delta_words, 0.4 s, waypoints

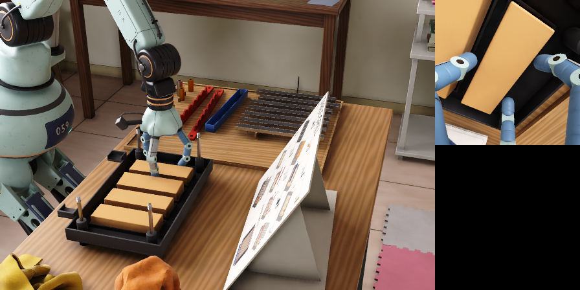R -133 752 1266, -1 100 -5, 28 5 96, 74, tips 0 -48 146, 37 22 146, -37 22 147. Base. Camera 1585, 0 48 87, 100 1 0

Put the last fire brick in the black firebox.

R up 23 near 1 open 4t500494501i500500500m500500499 B500500500
